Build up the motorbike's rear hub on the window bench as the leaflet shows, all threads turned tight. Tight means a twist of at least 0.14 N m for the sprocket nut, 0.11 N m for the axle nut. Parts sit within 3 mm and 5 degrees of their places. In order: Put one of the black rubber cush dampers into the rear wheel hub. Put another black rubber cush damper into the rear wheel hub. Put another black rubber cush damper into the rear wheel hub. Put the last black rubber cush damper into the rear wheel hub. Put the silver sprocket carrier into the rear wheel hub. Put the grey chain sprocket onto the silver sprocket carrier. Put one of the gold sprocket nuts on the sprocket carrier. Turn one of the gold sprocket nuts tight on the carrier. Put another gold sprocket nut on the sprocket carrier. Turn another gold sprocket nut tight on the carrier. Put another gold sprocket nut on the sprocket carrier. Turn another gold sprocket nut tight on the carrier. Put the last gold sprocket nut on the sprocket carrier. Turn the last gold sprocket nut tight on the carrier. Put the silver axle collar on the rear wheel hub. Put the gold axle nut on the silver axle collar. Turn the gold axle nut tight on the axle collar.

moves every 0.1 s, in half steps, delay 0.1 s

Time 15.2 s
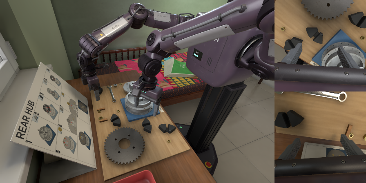C538 R439622402500600500555500417096e497531446 L508611359500600500429500571085e558504315

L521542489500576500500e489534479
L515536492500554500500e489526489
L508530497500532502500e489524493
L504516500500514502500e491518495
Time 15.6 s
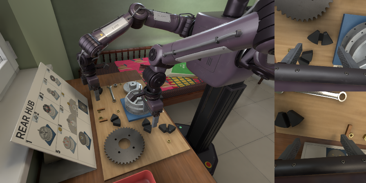C538 R439622402500600500555500417096e497531446 L512621357500600500471500596085e557510312

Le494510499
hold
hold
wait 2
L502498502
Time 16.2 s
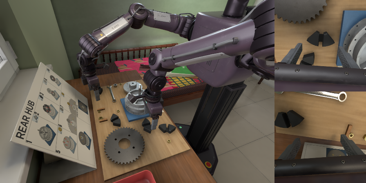C538 R439623402500600500555500417096e497531446 L512622357500600500474500597085e556511312

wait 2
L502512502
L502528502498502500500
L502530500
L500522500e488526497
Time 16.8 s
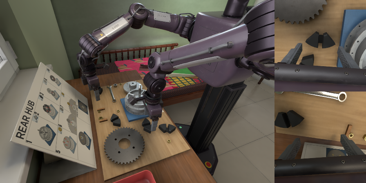C538 R439623402500600500555500417096e497531446 L512627357500600499475501597085e554514312

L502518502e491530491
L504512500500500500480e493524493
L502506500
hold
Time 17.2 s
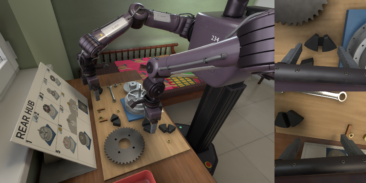C538 R439622402500600500555500417096e497531446 L512630357500600500475500597085e553518311

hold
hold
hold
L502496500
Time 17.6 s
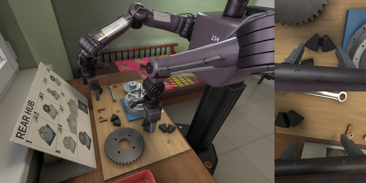C538 R439623402500600500555500417096e497531446 L512630357500600499475501597075e553518311

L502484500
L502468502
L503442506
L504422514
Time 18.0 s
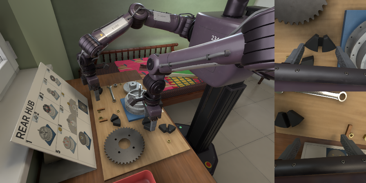C538 R439623402501600500555500417096e497531446 L512623358500600500475500597075e556514310

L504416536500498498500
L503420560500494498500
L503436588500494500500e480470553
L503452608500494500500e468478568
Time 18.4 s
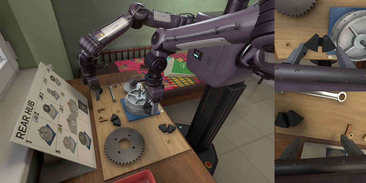C538 R439622402500600500555500417096e497531446 L513606370500600500472500596075e556506317

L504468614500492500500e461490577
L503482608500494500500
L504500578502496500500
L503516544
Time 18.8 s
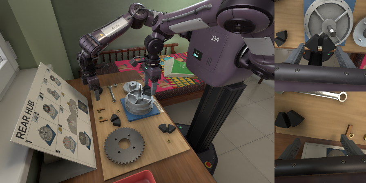C538 R439623402501600500555500417096e497531446 L513602393501600499468501595075e548505332

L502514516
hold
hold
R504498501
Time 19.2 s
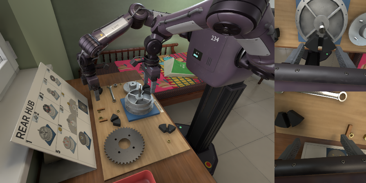C538 R439623402501600500555500417096e497531446 L513604395500600500467500594075e547507333

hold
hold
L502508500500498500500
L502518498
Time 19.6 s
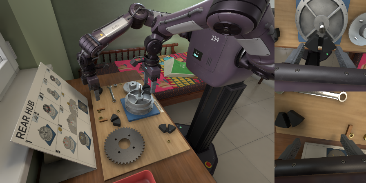C538 R439622402500600500555500417096e497531446 L513605395500600500467500594075e546507334

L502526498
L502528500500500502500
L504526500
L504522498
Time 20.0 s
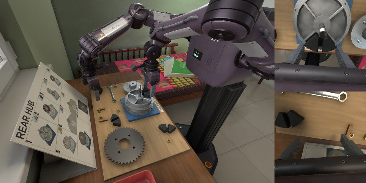C538 R439623402501600500555500417096e497531446 L513611395500600500467500594075e544510334

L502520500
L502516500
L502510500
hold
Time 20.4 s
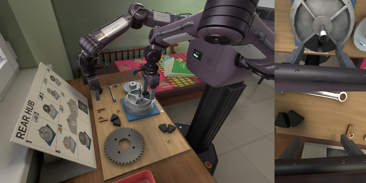C538 R439623402500600500555500417096e497531446 L513614395500600500466500594075e543512334

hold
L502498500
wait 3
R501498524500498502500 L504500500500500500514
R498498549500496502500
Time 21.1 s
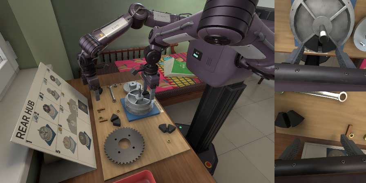C538 R439623403500600500556500417096e497531448 L513614395500600500467500594075e543512334

R495498573500494500500
R494498583500492500500e495502559
R495498571500492500500 L502498500
R498498551 L502494498
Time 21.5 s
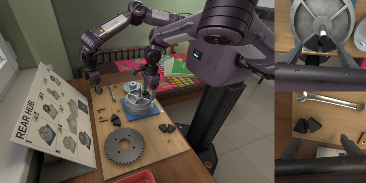C538 R437623419500600500559500420096e496529462 L513614395500600500467500594089e543513334

R501498524500498500500 L502474498
R503498506 L504450498
L501426494500498500500
L496414482498496500496
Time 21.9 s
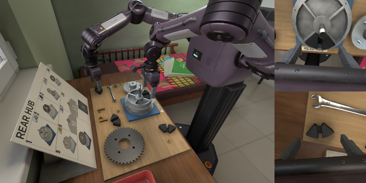C538 R436623423500600500561500421096e496529464 L513607394500600500466500594089e547508333

L484426452500492500500
L472450419500490500500
L461476396500490500500e533488454
L458492388500490500500
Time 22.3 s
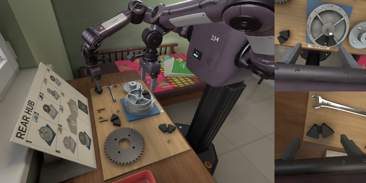C538 R436622423500600500561500421096e496529464 L508593382500600500461500592085e554502324

L458500386500490500500
L458500384498488500500
L458500384498488500500
L456502387500490500500
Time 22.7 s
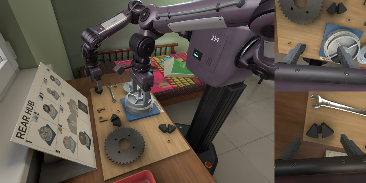C538 R436623423500600500561500421096e496529464 L497593356500600500453500588085e559504315

L458506390500490502500
L464508400498490502500e495510495
L475518430498494500500
L487524463498496500500
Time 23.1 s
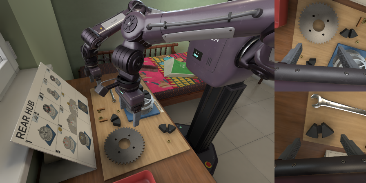C538 R436622423500600500561500421096e496529464 L488595333500600500447500584085e559506313

L496518486
hold
hold
hold
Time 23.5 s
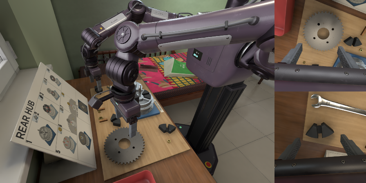C538 R436623423500600500561500421096e496529464 L487598330500600499446501584085e558508312

hold
hold
R502498502
R502498504
hold
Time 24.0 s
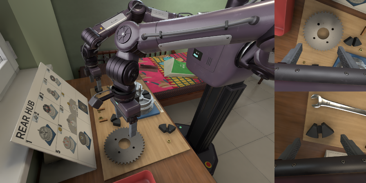C538 R436622424500600500561500421096e496529464 L487598330500600499446501584085e558508312

hold
hold
R504514500
R504528500
R504528500e493534489
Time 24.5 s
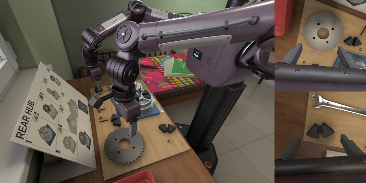C538 R437625424500600500561500421096e496531464 L487598330500600499446501584085e558508312

R502520500
R504518501
R502512500500498502469
hold
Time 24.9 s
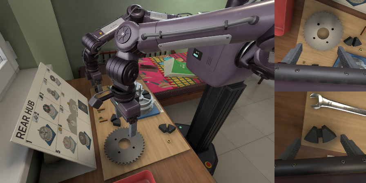C538 R436630424500600500561500421096e495535464 L487598330500600499446501584085e558508312

hold
hold
hold
hold
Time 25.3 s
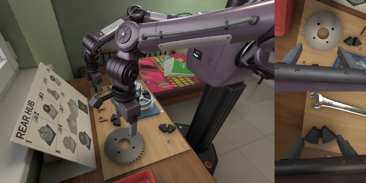C538 R436630423499600500562500421075e495535464 L487598330500600499446501584085e558508312

R504496501
R504484501
R506466499
R521446489500490500500
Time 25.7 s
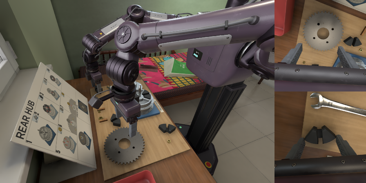C538 R436628424499600500562500421074e496533465 L487598330500600499446501584085e558508312

R538432477500480500500
R560428462502470500500
R581432452502462498500
R590436445500458498500e514458498
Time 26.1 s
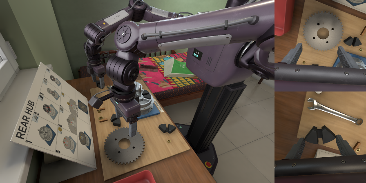C538 R446614417499600500575501434074e498523469 L487598330500600499446501584085e558508312

R594442442500460498500e517454490
R595444440500458498500e522444479
R593444440500458498500e521448475
R593442440500458500500e523452471
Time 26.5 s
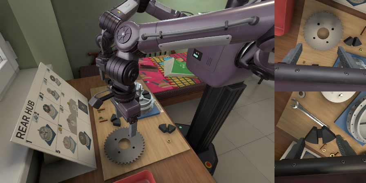C538 R466601404499600500592501461074e503511467 L487598330500600499446501584085e558508312

R594444442500458500500e528448464
R594444442500458498500e530452462
R594444442500460498500e525462461
R594448442500460500500e529464456
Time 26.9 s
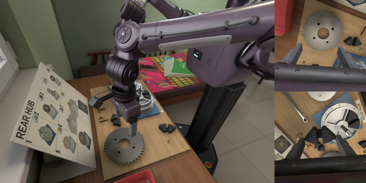C538 R487588391499600500600501492074e510501461 L487598330500600499446501584085e558508312

R592462442500460500500e531466454
R573506455500462498500
R547550472500466498500
R521580487500474498500 L500500502
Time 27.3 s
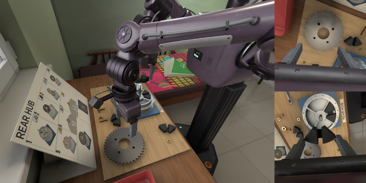C538 R504586380499600501598500522074e513498452 L487598330500600499446501584085e558508312

R506586497500482500500
R502572502498490500500e480530484
R502550504
R502524504
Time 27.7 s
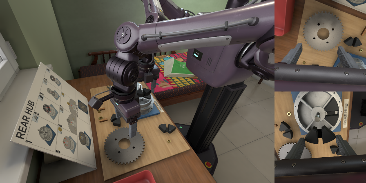C538 R505603379500600500594500533074e508504448 L487598330500600499446501584085e558508312

hold
hold
hold
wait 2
R500498502
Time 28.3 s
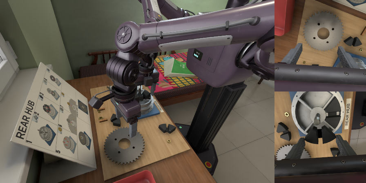C538 R505604379500600500594500533074e508505448 L487598330500600499446501584085e558508312

hold
R500498504
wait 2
R502508500
R502520500
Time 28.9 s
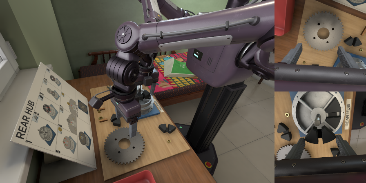C538 R505605379500600500594500533074e508505448 L487598330500600499446501584085e558508312

R500530500
R500536502
R502534502
R502528502
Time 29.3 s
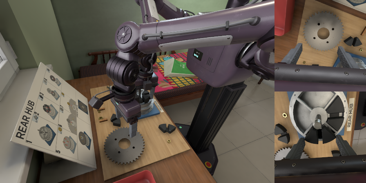C538 R505612379500600500594500533074e506509446 L487598330500600499446501584085e558508312

R502516502
hold
hold
R502500502500500500500
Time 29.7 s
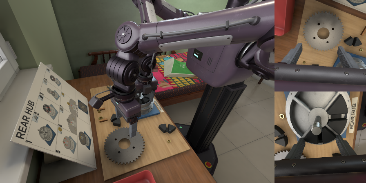C538 R505615379500600500594500533074e505510446 L487598330500600499446501584085e558508312

R502500502500500500514
hold
hold
hold
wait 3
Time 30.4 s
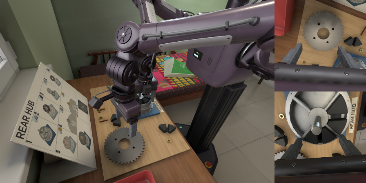C538 R505615379500600500594500533088e505510446 L487598330500600499446501584085e558508312

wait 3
R502496504
R499478510500502500500
R495458523500504500500e509476525 L502496504
R487456556500512500500e507472558 L498482514
R477464591500520500507e503482590 L492476531
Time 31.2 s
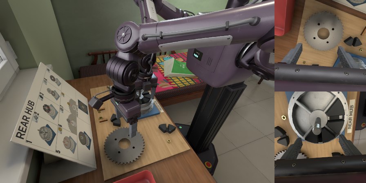C538 R504609382500600500595500531088e506506453 L487597330500600499446501584085e558507313

R471474612500522500500e503492606 L481504561500500500500
R470480619500524500500e509498610 L471542588
R468482619500524500500e519502608 L466566597
R468484617500524500500e527508605 L467572595
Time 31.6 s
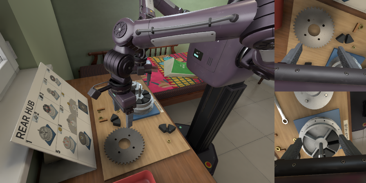C538 R498603407500600500599500513089e509505479 L482601345500600499446501584085e549512322

R472484614502524500500e533514601 L471570590502500502500
R473482612502524500500e536520594 L474566580
R473482610502522502500e539524586 L484558552
R474484602502520502500e539524572 L493546527
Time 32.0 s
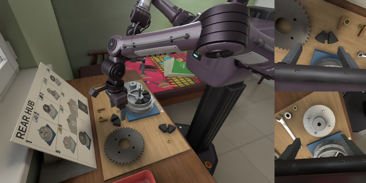C538 R491600432500600499600500495095e518509501 L475617364500600500446500584085e539522334

R481488577502516500500 L499524508
R488490550502512500500 L502506500
R493494523
R499496506
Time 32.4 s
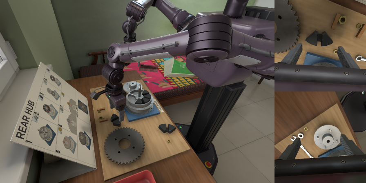C538 R487598447500600500599500484095e523514510 L474622366500600500446500584085e538524335

hold
R502498500
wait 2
R504498498 L504498498
hold
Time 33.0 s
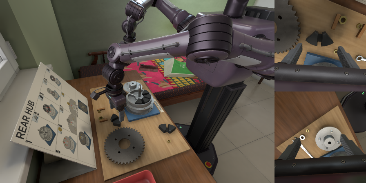C538 R486598448500600500599500484095e523514510 L474622366500600500446500584085e538524335

hold
hold
L504514498
L503528496500502500500
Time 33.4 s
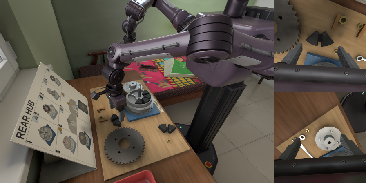C538 R486598448500600500599500484095e523513510 L474622366500600500446500584085e538525334

L504530498
L504524500
L504518500
L504512498500500500480
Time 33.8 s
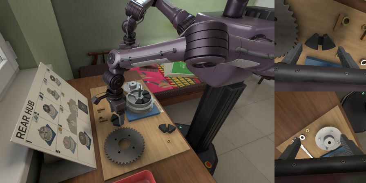C538 R486598448500600500599500484095e523513510 L474629366500600500446500584085e537528335

L502506498
hold
hold
hold
